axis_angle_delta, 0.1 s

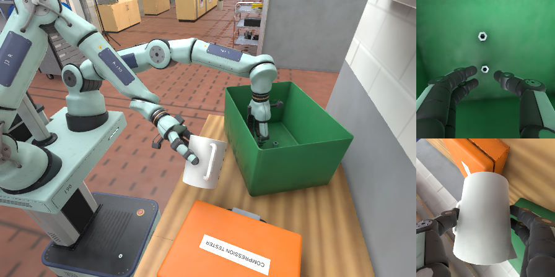R 638 -101 171, 79 -52 -31, 21 72 -66, 98, tips 0 -63 177, 15 57 178, -15 59 178. L 819 157 68, 9 -1 -100, 34 -94 4, 33, tips 0 29 176, 15 -27 178, -15 -27 178. Camera 739 -551 627, -14 76 -63, 99 17 -1

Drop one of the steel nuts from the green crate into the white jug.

right position: 0.0 0.0 0.0; gripper: 8.4; thumb: 0.0 1.5 0.0; index: 0.0 -1.1 0.0; middle: 0.0 -1.2 0.0
left position: -0.1 0.0 -2.1; rotation: -0.41 0.53 0.74 0.1; gripper: 2.8; thumb: 0.0 -0.4 -0.1; index: 0.0 0.4 -0.1; middle: 0.0 0.4 -0.1
